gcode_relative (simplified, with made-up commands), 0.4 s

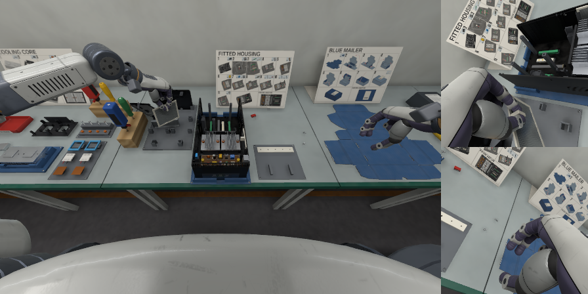R 390 -429 278, 1 -1 -100, 100 -9 1, 33, tips 15 23 124, 24 71 126, 7 71 125, -10 40 66, -21 39 59. L 582 210 235, 3 2 -100, -68 73 -1, 0, tips 15 -39 125, 16 -56 126, 6 -45 66, -10 -42 59, -22 -41 53. Base. Head 0 54. Camera 123 0 612, 58 0 -81, 0 -100 0

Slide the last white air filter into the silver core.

T2 G91 G1 X-22.6 Y-43.8 Z8.8 A0.5 B0.2 C16.3 S0.0
